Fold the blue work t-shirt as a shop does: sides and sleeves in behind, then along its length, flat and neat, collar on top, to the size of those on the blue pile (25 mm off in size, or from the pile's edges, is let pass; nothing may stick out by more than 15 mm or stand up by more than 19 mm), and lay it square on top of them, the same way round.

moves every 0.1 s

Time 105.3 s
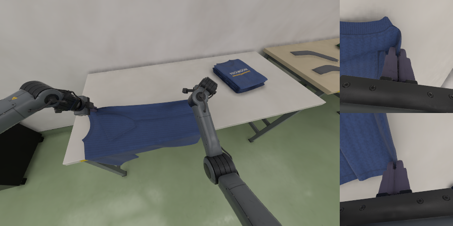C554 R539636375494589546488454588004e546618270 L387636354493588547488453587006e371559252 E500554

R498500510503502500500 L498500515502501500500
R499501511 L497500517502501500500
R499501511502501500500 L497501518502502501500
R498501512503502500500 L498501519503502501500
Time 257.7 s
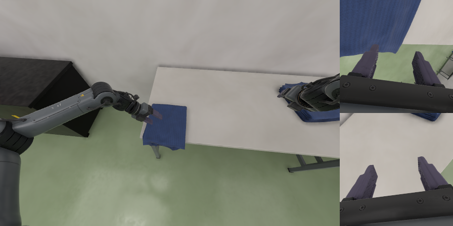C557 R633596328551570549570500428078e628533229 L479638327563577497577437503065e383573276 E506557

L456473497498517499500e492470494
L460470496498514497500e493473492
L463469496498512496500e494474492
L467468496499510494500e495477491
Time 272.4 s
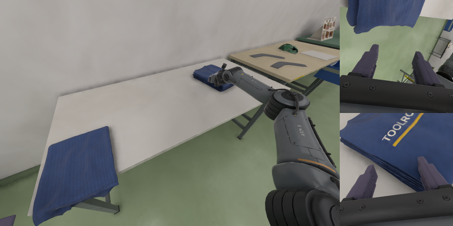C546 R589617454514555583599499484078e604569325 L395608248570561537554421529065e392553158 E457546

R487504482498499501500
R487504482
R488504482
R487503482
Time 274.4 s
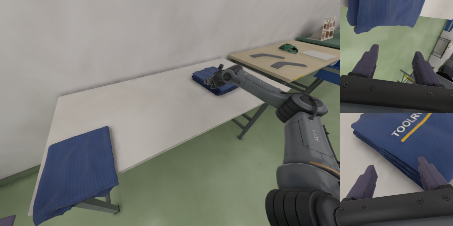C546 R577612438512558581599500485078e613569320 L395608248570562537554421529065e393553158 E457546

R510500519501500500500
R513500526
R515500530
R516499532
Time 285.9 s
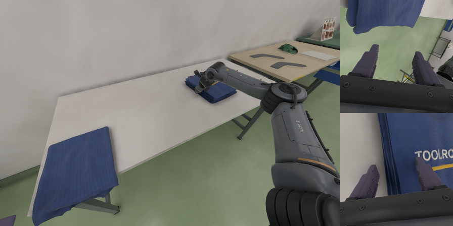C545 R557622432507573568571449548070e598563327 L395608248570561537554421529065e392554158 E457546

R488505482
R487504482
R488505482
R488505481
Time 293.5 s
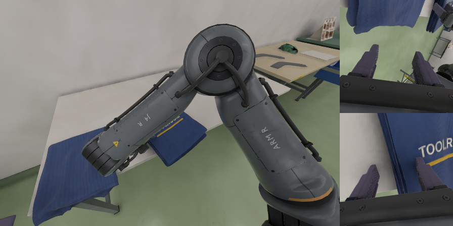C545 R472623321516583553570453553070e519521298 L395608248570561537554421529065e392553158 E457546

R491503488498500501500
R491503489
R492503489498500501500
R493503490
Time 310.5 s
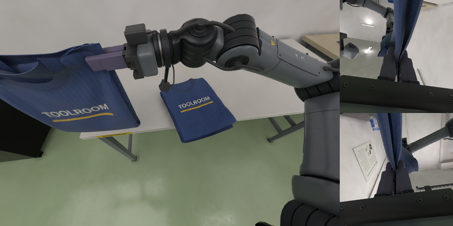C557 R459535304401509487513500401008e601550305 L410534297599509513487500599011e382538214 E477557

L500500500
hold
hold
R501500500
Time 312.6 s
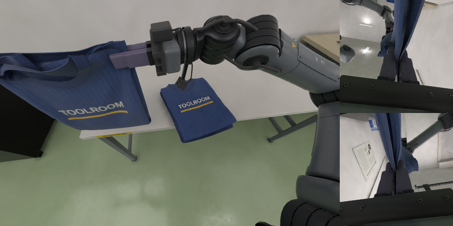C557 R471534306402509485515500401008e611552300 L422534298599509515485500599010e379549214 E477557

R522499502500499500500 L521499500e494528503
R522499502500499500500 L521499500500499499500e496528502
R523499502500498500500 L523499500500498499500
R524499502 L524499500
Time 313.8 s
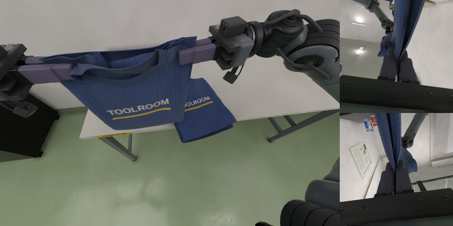C557 R506534308403508478522500402008e633561283 L457534297597509522478500598010e381576222 E477557

R530500502500498500500 L530499498500498500500
R530500501500498500500 L531499497500498499500
R530500500500498500500 L531500497500498500500
R531500500500497500500 L531500497500498500500
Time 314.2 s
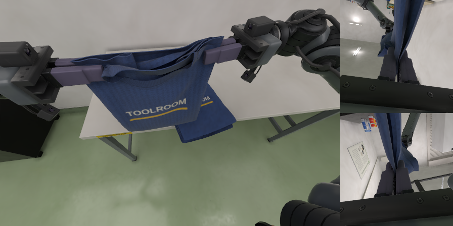C557 R519534309403508476524500403008e640563275 L471534296597509525475500597010e384580226 E477557

R531500500 L531500496500498500500
R530500500500498500500 L530500496500498500500
R530500499500498500500 L530500496500498500500
R530499499500497500500 L531500495500498499500e507501509
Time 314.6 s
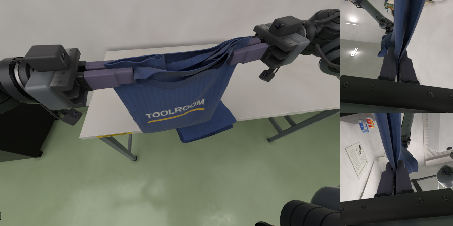C557 R533534308404508473527500404008e644565267 L485534294596509527472500596010e388582232 E477557

R529499499 L530500495500498499500e508501510
R529500498500498500500 L529500496500498500500e510501512
R530500498500498500500 L530500495500498500500e511500513
R532500497499498499500 L532500494500498500500
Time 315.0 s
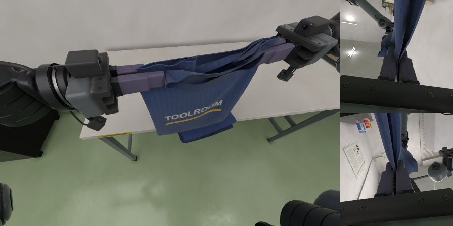C557 R546534308405508470530500405008e647567259 L498534292595508530470500595010e392583237 E477557

R533501496499497499500e505506487 L534501493500498500500
R534502495500497500500e505508487 L535501492500498500500
R533502495 L534502491500498500500
R532503495500498500500 L532503491500498500500
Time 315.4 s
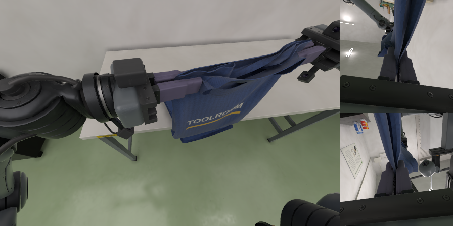C557 R561535305406509468533500405008e650570253 L514535289594509533467500594010e399581244 E477557

R528504495 L529504492500498500500
R524504496500498500500 L524504494
R518504496 L518504495500499500500
R513504497 L513504496
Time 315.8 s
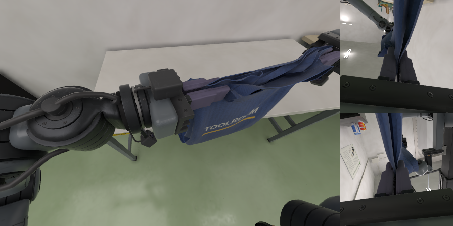C557 R570537303406509466535500406008e651571247 L523536286593508535465500594010e404580249 E477557

R507505499 L507506498499499500500
R503507500 L503508499
R501511500 L501511500
R500515500 L500514500
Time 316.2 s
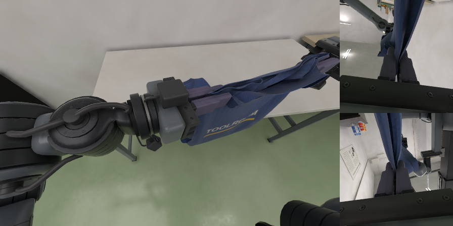C557 R572541303407509465535500406008e652571245 L525541286593509535465500594010e406583249 E477557

R500517501 L499516500
R500517501 L499517501
R500516501 L499516501
R500514501 L499514501
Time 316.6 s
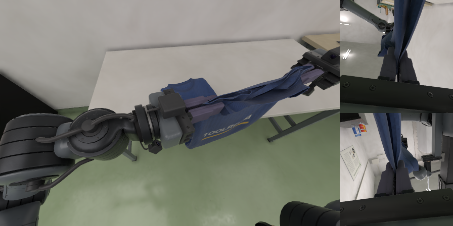C557 R572548304407508465535500406008e652570242 L525548286593509535465500594010e405589247 E477557

R500508500 L499508501
R500503500 L500503500
hold
hold
hold
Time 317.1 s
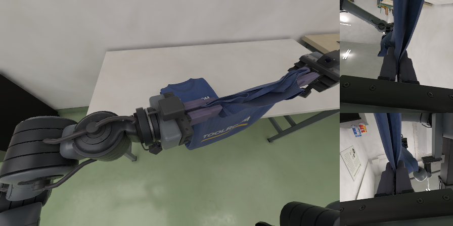C557 R572550304407509466535500406008e652569241 L525549286593509535465500594010e405590246 E477557

hold
hold
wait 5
Re499505505
hold
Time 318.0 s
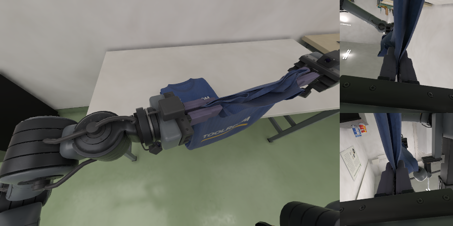C557 R572550304407508466535500406008e652570242 L525549286593509535465500594010e405590246 E477557

Re498506508
hold
Re498505510
Re497505512
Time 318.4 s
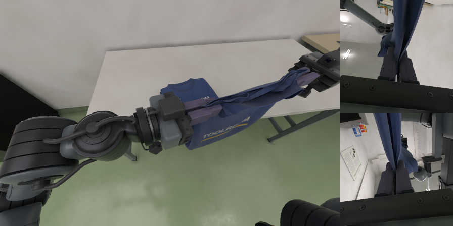C557 R572550304406508466534500406008e652573245 L525549286593509535465500594010e405590246 E477557

R499499502 L499500502
R498501505499499499500 L498501505499500499500
R497502507498500499500 L497502508498500499500
R497501509497500499500 L496502509498499499500
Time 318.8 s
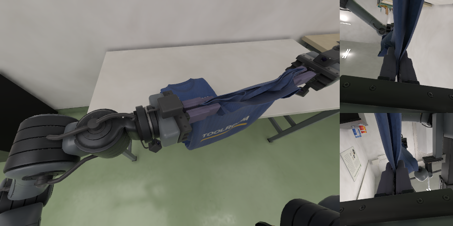C557 R571550305407509465535498406008e651573249 L524550288593508535465502594010e405591246 E477557

R497502510497500499500 L496502509498499499500
R496503510497500499500 L496502510497499499500
R496503510497501499500 L496503511496500499500
R496503511496501498500 L496503511496500499500
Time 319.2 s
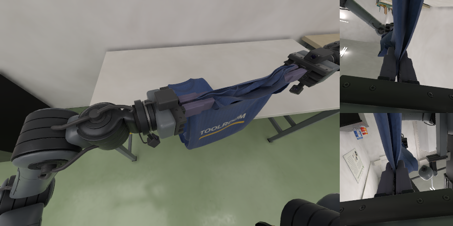C557 R569551310407509465534494406008e650571252 L522551292593509535464507593010e405592246 E477557

R496504512496500498500 L495504512496499498500
R495504513496500498500 L495505513496499498500
R495505513495501498500 L495505513495499499500
R495506513495501498500 L495506513494500499500
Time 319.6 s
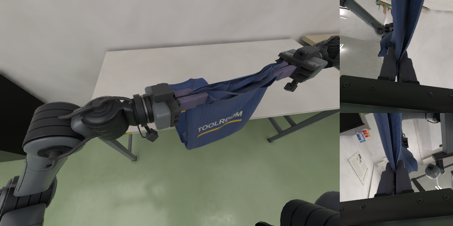C557 R567553315407509465534487407008e648569257 L521553297593509535464512592010e405594245 E477557

R496507514495501498500 L494507513494500498500
R495508514494500497500 L494508514494499498500
R495509514494500497500 L494509515494499498500
R494509515494501496500 L495509515493499499500
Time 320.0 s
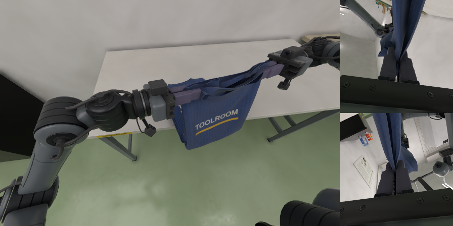C557 R565557321407510465532477408008e646567264 L518557304593510535464523590010e405596245 E477557

R494509515494501496500 L495510514493499499500
R494511514494501496500 L494510514493499498500
R494512513493501496500 L494511514493499498500
R494512513493501497500 L494512514493499498500
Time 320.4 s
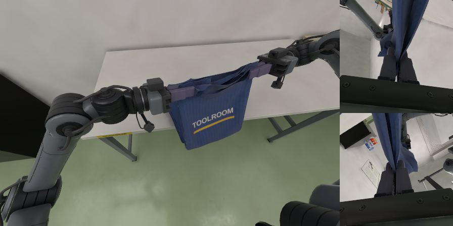C557 R563562328407512465529466410008e641565273 L516561310593511535463533587010e406597245 E477557

R495512514493501496500 L494513515492499498500
R495513515493501496500 L494513514492499498500
R494513515494501496500e489493513 L494513515492499498500
R494514514493501496500e491491511 L494514515492498499500e499500501
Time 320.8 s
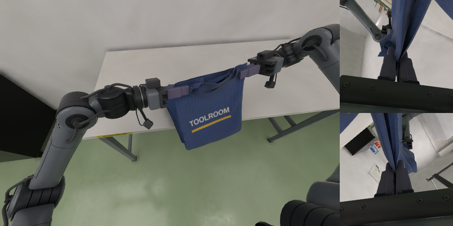C557 R560567334407513465526456414008e636563280 L513567317593512535463544582010e407599245 E477557

R495514514492501496500e491492511 L495515514492498499500
R495515514492501496500e491493510 L495514513492499498500
R496514514493502496500e490495509 L494514514491499498500
R496514515493502495500e491494509 L494514514491499498500
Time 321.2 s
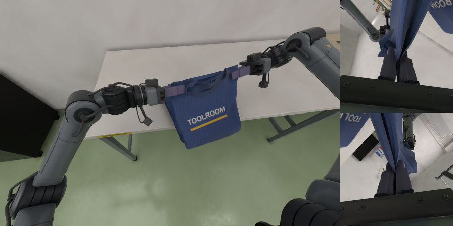C557 R558574340407515465521445419008e632560284 L511573323593515535463555575010e408599245 E477557

R495515514492501495500e492494509 L495515514492499498500
R495514513493501496500e489496511 L495515514491498499500
R495514514493502496500 L494514513491498499500
R495515514492502495500 L494514513491498498500
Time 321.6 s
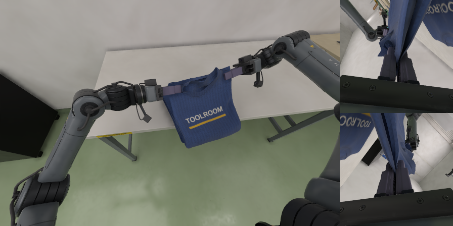C557 R556580347408517465516435426008e627558289 L509579329592517535463565566010e410599247 E477557

R495515513492502495500 L495515513491498498500
R496514513492502495500 L495515513491498499500
R496514513491502495500 L495514513490498498500
R495514513491502495500 L495513513490498498500
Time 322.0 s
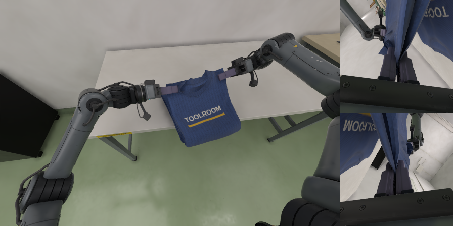C557 R553586352408519466509425434008e620556295 L507586335592519535464575555010e412600248 E477557

R495514513491502495500 L495513512490498498500
R496513512491503494500 L495513512490498498500
R496513512491503494500 L495513512489497498500
R496513512491503495500 L495512512490497498500
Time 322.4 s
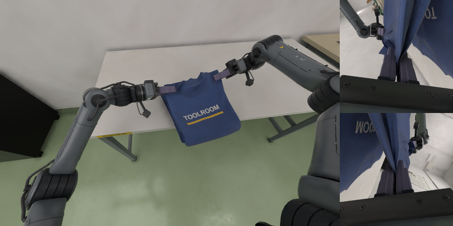C557 R551592358409522466500416445008e613556300 L505592340591522534464584542010e415599250 E477557

R496511512492502495500 L495511511490498499500
R496511511492502495500 L495511511490498499500
R496510511492502495500e489504508 L495510512491497499500
R496509511493503495500e490504505 L496510511492498499500
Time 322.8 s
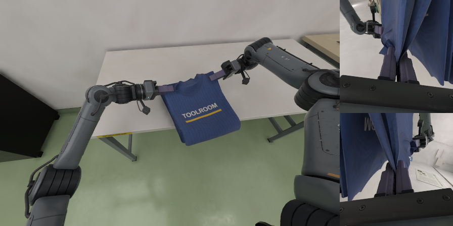C557 R550597363409525466492411456008e606557304 L503597345591525534465589528010e418597252 E477557

R497509511494503495500e490504504 L496509510492498499500
R496508511494502496500e489505506 L496508510493498499500
R496507510494502496500e489505506 L496506510493498500500
R497507510495502496500e490505505 L496506509493498500500
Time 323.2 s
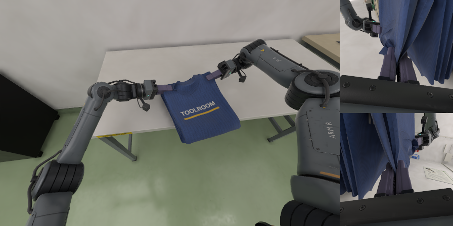C557 R548601367410528466485408465008e601559306 L501600350590527534466592517010e421594255 E477557

R497506509496502496500e492504505 L496506508494498500500
R497505508496502497500e491504504 L497505508495498500500
R497504507496502497500e492503503 L497505508495498500500
R498504507497502497500e493503503 L496505507495498500500
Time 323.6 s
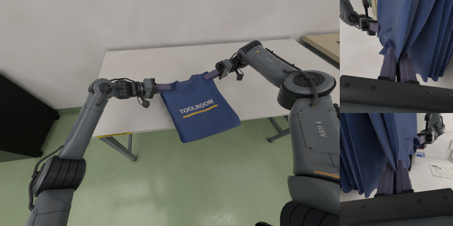C557 R546603371411530467479407471008e597561308 L500603353589530534466594508010e423591257 E477557

R499503505498501498500e495503502 L498503505497499500500
Re498501500 L499501502
hold
R500500500
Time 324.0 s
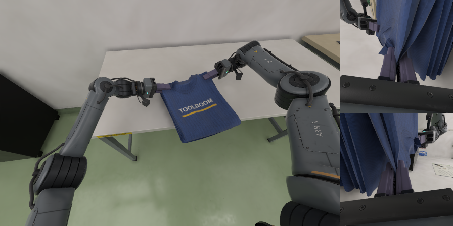C557 R546604372411531467478406473008e596562309 L499604354589531534466594506010e424590258 E477557

hold
hold
hold
hold
L499499500
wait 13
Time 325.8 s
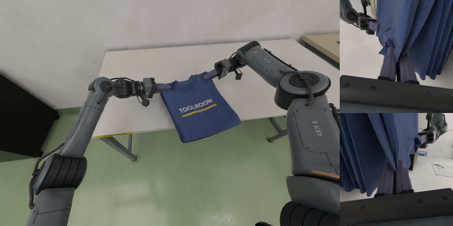C557 R546604372411531467478406473008e596562309 L499604354589531534466594506010e424590257 E477557

R500501502499500499500 L499501502499500500500
R499502504498501499500e498503501 L498502503498499499500
R498502505498501499500e498504501 L498502504497498499500
R499502505497501499500e495505502 L498502504497498500500
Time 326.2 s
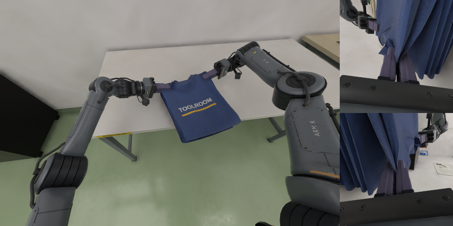C557 R545605373411531467476406475008e595563309 L499604356589531534466594503010e425589258 E477557

R498503505497501498500e493505504 L498502504497499500500
R498503506497501498500e492505503 L497503505497499499500
R498503507497501498500e491506504 L497504506496498499500
R498504507497501498500e491507503 L498504506496498500500
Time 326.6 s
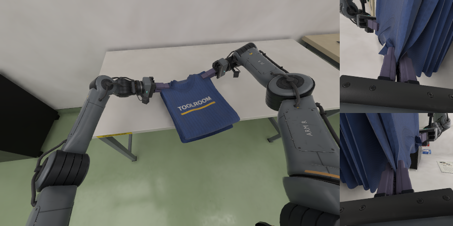C557 R544606376412532466473406480008e591565310 L498606358588532535467594497010e427587259 E477557

R498505507496501498500e490510503 L497505506496498500500
R498504507497501498500e490509503 L497504506496498500500
R497505506497501497500e489508502 L497504505496498500500
R499505506497501497500e490509502 L497504505496498500500
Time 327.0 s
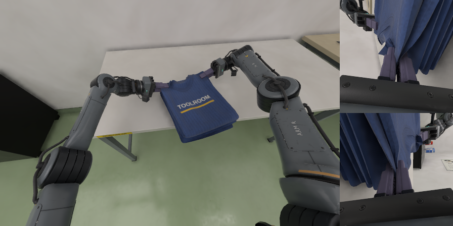C557 R543608379413534465470406485008e586569312 L496608360587534535468594491010e430584261 E477557

R499505503498501498500e495506501 L498505503497499500500
R500505501498501499500e502503500 L500505501498500500500
R501504501e503503499 L500505500498499499500
R501504501499501500500e505502500 L500504500
